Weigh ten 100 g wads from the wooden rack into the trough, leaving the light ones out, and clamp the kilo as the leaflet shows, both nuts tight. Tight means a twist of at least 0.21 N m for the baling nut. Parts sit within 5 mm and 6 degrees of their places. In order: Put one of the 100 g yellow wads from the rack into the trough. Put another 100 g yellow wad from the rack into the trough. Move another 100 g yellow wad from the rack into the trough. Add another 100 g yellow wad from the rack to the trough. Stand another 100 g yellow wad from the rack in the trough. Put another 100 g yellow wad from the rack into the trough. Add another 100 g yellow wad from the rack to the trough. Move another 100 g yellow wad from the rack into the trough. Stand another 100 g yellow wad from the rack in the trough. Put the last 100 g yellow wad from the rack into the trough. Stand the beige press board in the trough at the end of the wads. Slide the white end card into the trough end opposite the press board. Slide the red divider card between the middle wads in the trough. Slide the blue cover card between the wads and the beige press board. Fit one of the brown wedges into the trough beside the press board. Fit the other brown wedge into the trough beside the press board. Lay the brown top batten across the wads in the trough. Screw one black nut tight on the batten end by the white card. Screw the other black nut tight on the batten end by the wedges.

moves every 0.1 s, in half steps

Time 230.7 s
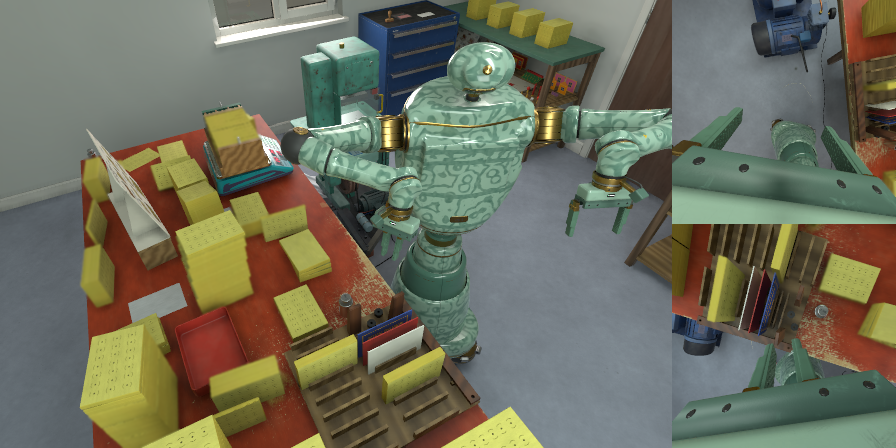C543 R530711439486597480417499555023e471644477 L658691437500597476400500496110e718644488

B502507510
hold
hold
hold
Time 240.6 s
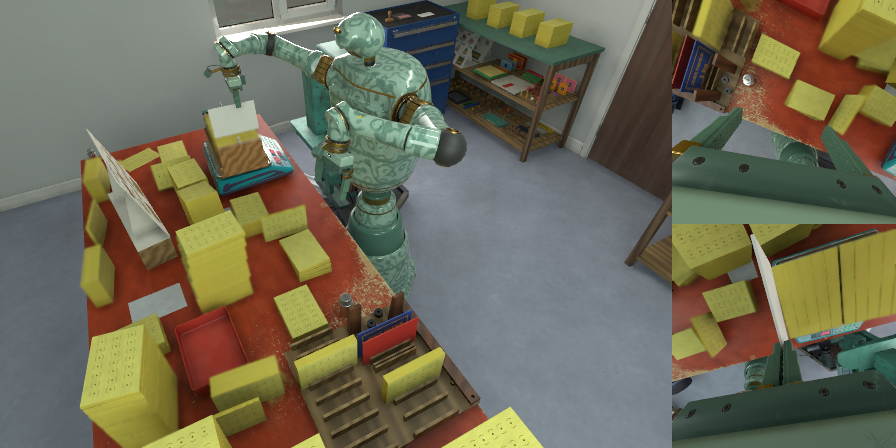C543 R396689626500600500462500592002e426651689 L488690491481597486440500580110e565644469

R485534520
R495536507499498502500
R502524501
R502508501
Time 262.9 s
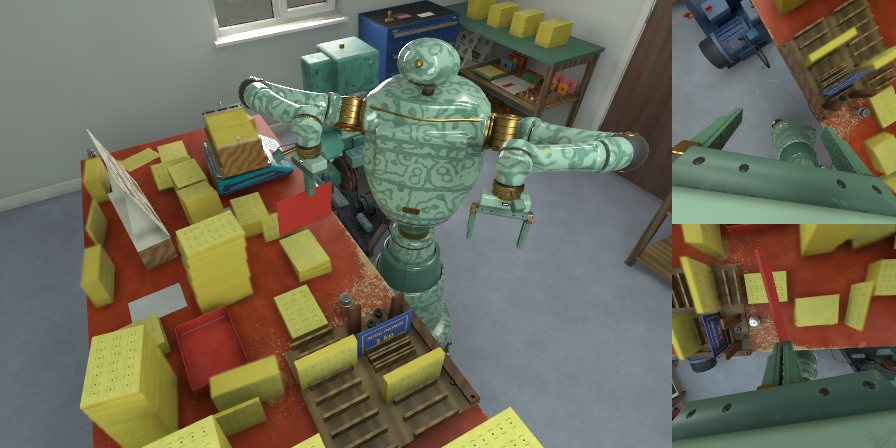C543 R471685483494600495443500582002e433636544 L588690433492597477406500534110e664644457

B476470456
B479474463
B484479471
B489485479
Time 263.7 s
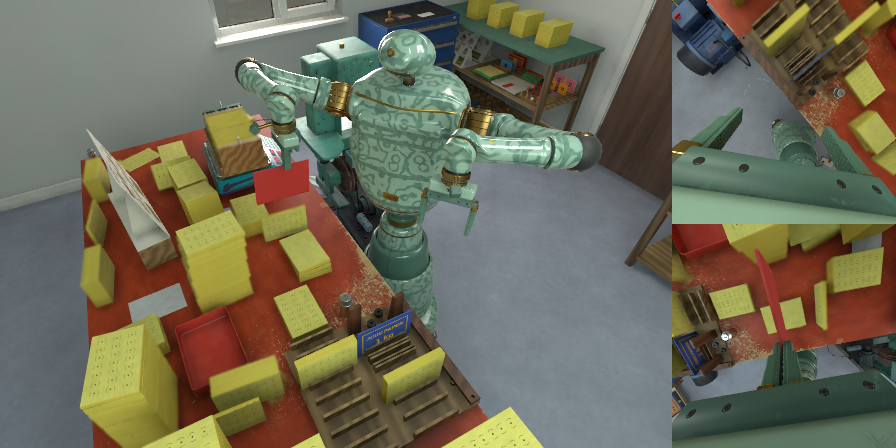C543 R454685513493600497456500590002e424636579 L563691446488597479412500547110e641644459

B496478476
B495471468
B493464461
B492459455
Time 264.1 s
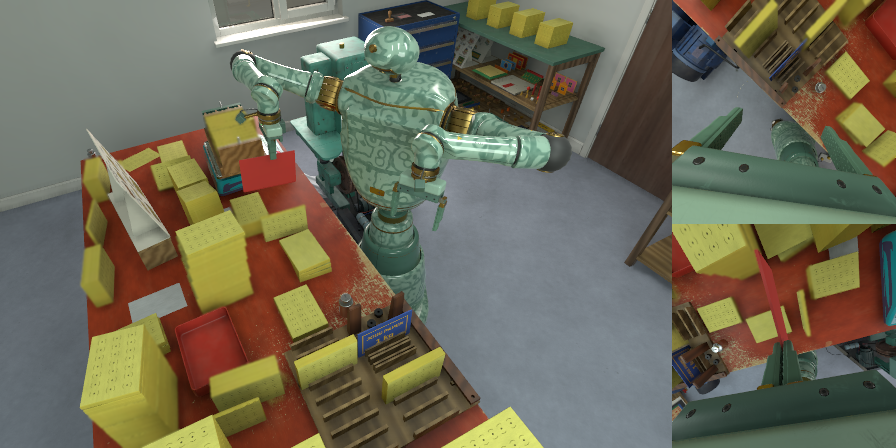C543 R440685531493600497464500593002e416636599 L541691454487597480416500555110e621644460

B491456451
B490453448
B490452447
B490453448
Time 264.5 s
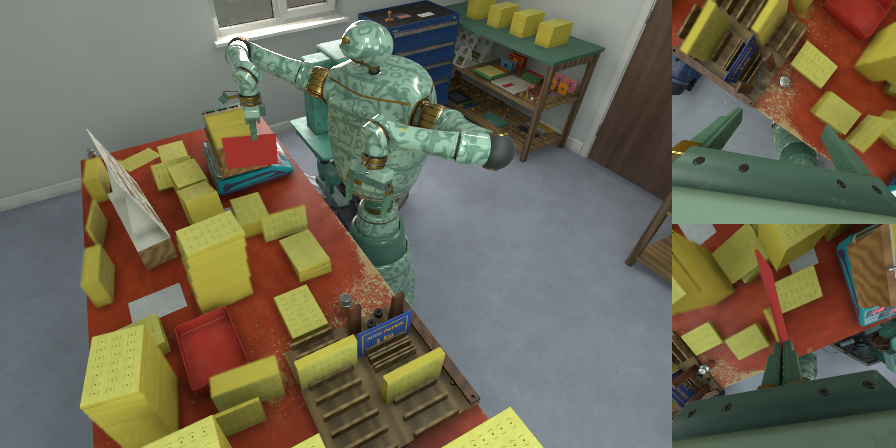C543 R420685562493600498479500598002e408636634 L509691471484597482426500567110e589644465

B491455451
B492459455
B493464461
B494470468
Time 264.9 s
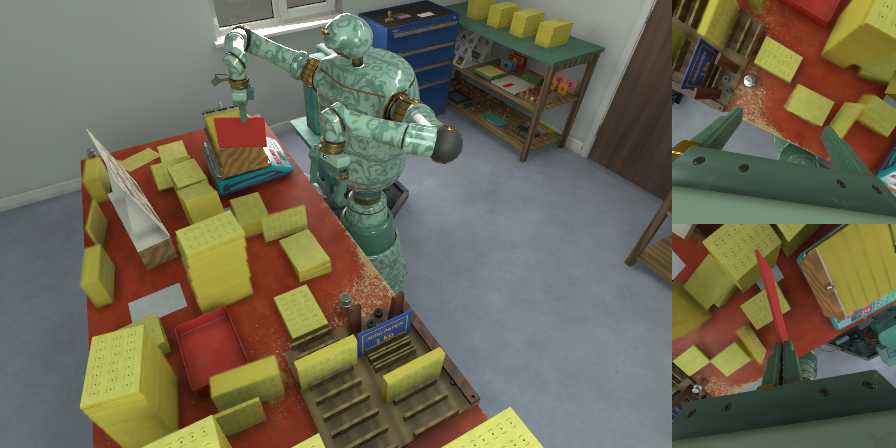C543 R407685593493600499492500600002e405636665 L483690491482597484436500576110e561644473

B496478476
B498486484
R504498495502500501500
hold
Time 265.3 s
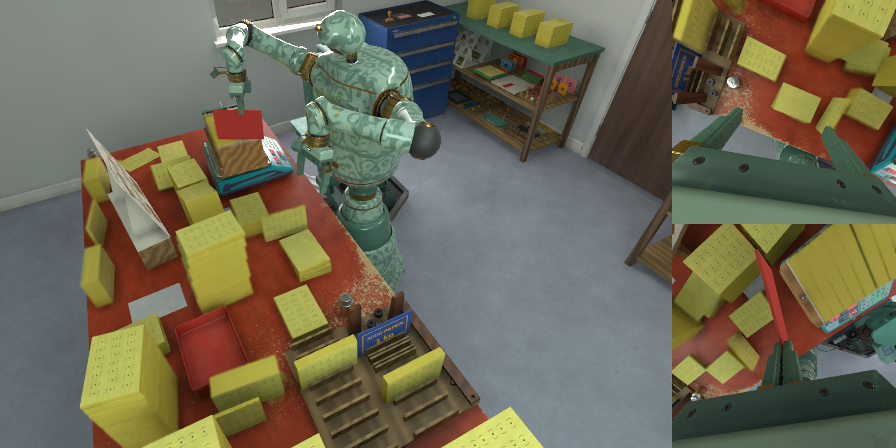C543 R404685605492600500497500600002e405636677 L474690499481597485440500580110e551644477

hold
hold
hold
hold
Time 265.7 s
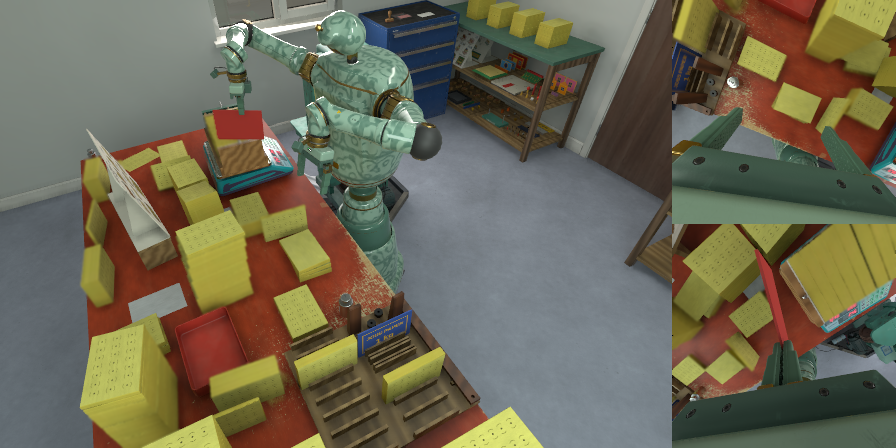C543 R404685605492600500497500600002e405636677 L474690498481597485440500580110e551644477

hold
hold
hold
hold
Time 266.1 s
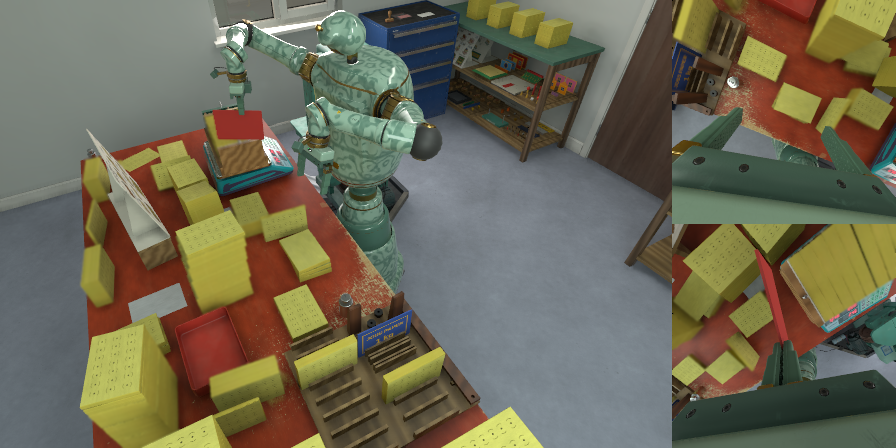C543 R404685604492600500497500600002e405636677 L474691498481597486440500580110e551644477

R481500542501490498500
R461502582501482496500
R452504602499478496500
R452504602501478496500
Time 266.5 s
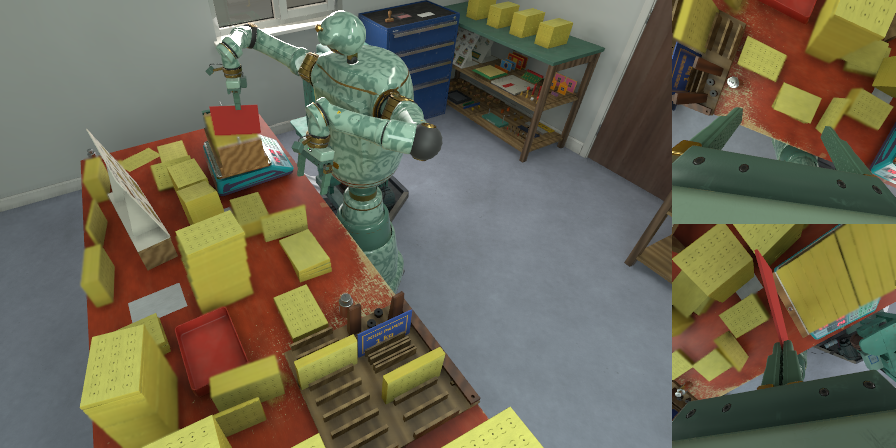C543 R397686618495600499486501599002e409644690 L474690498481597486440500580110e551644477

R453502600503478497500
R451502598503478497500
R451502599503478497500
R451504599503480497500
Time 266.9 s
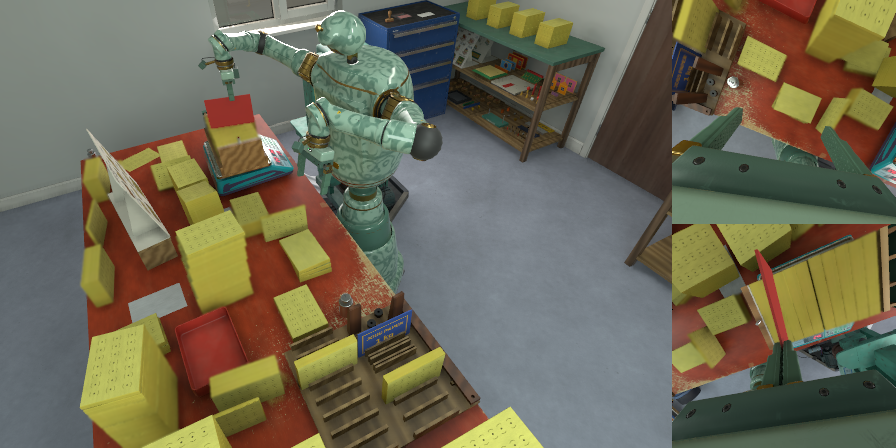C543 R387686640498600499470500595002e416656703 L474691498481597486440500580110e551644477

R457508589503482497500
R464512574503486499500
R475518555502492501500
R482526538
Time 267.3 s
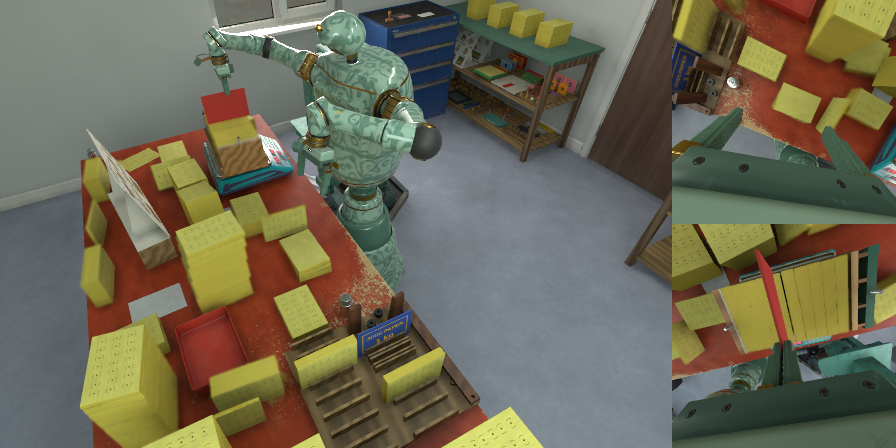C543 R379689656500600500460500592002e421662708 L474691498481597486440500580110e551644477

R488530530
R490528524
R493516514500500500500
R498506506
